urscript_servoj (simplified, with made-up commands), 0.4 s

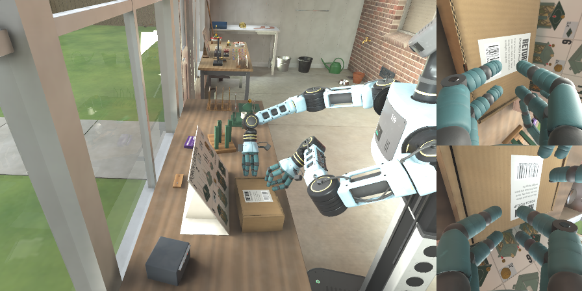R joints 70 30 -88 59 117 -67 -92, 544 -104 140, -14 58 -81, -27 76 59, 17, tips 19 -16 131, 19 17 131, -19 16 131, -19 -16 131. L joints 54 1 -91 91 14 -101 -76, 451 -50 143, 63 19 -75, 72 22 66, 16, tips 18 16 131, 19 -16 131, -19 -16 131, -19 16 131. Torso joints 767. Base. Camera 470 888 864, 18 -84 -51, -97 -22 2
right: servoj([1.2133, 0.5280, -1.5292, 1.0259, 2.0340, -1.1779, -1.5990])
right: rq_move(217)
right: set_thumb([0.019, -0.016, 0.131])
right: set_index([0.019, 0.017, 0.131])
right: set_middle([-0.019, 0.016, 0.131])
right: set_ring([-0.019, -0.016, 0.131])
left: servoj([0.9356, 0.0165, -1.5904, 1.5875, 0.2428, -1.7601, -1.3254])
left: rq_move(218)
left: set_thumb([0.018, 0.016, 0.131])
left: set_index([0.019, -0.016, 0.131])
left: set_middle([-0.019, -0.016, 0.131])
left: set_ring([-0.019, 0.016, 0.131])
set_torso([0.767])
set_base([0.000, 0.000, 0.0000])

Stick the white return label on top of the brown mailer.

right: servoj([1.2597, 0.6808, -1.5382, 1.1776, 2.0580, -1.2087, -1.5812])
right: rq_move(122)
right: set_thumb([0.019, -0.038, 0.131])
right: set_index([0.019, 0.038, 0.131])
right: set_middle([-0.019, 0.038, 0.131])
right: set_ring([-0.019, -0.038, 0.131])
left: servoj([0.9272, 0.2053, -1.5207, 1.8624, 0.3349, -1.8338, -1.3420])
left: rq_move(122)
left: set_thumb([0.018, 0.038, 0.131])
left: set_index([0.019, -0.038, 0.131])
left: set_middle([-0.019, -0.038, 0.131])
left: set_ring([-0.019, 0.038, 0.131])
set_base([0.000, 0.000, 0.0002])
